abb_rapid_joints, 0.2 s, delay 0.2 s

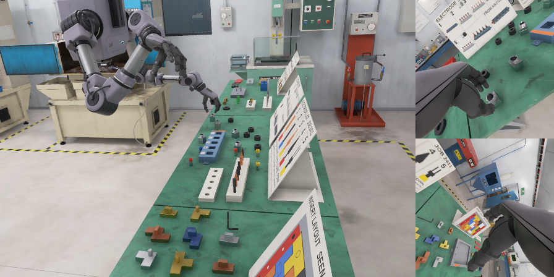R joints 25 32 122 -7 -104 -2, 483 -505 468, 2 -57 -82, 96 -23 19, 96, tips 15 -12 123, 26 105 124, 5 106 125, -16 106 122, -40 102 103. L joints -11 26 100 26 -51 0, 428 406 69, 0 0 -100, -100 7 0, 37, tips 15 -20 125, 23 -73 126, 5 -73 125, -11 -40 66, -27 -38 60. Torso joints 638. Base. Camera 817 -1473 666, -20 90 -38, 98 20 -6
T_ROB_R: MoveAbsJ [25.2,31.9,121.9,-6.7,-103.8,-1.6], vmax, fine, tool0;
T_ROB_R: g_MoveTo 96.0;
T_ROB_R: Set_thumb [15.0,-12.0,123.1];
T_ROB_R: Set_index [25.9,105.4,124.4];
T_ROB_R: Set_middle [5.0,106.2,125.3];
T_ROB_R: Set_ring [-16.1,106.2,121.7];
T_ROB_R: Set_little [-39.7,102.0,103.2];
T_ROB_L: MoveAbsJ [-10.8,26.5,99.7,26.1,-50.9,0.0], vmax, fine, tool0;
T_ROB_L: g_MoveTo 37.5;
T_ROB_L: Set_thumb [15.1,-20.5,124.6];
T_ROB_L: Set_index [22.8,-72.8,125.7];
T_ROB_L: Set_middle [5.0,-73.1,125.1];
T_ROB_L: Set_ring [-11.3,-40.5,66.2];
T_ROB_L: Set_little [-27.1,-38.1,59.6];
Set_torso [638.0];
Set_base [0.0,0.0,0.0];

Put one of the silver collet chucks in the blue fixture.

T_ROB_R: MoveAbsJ [25.3,31.9,121.9,-6.8,-103.8,-1.6], vmax, fine, tool0;
T_ROB_L: MoveAbsJ [-10.1,23.4,95.9,21.2,-48.1,2.6], vmax, fine, tool0;
T_ROB_L: g_MoveTo 24.3;
T_ROB_L: Set_thumb [15.2,-27.8,124.6];
T_ROB_L: Set_index [21.6,-64.3,125.7];
T_ROB_L: Set_middle [5.0,-66.9,125.1];
T_ROB_L: Set_ring [-11.3,-40.7,66.5];
T_ROB_L: Set_little [-27.0,-38.3,59.7];
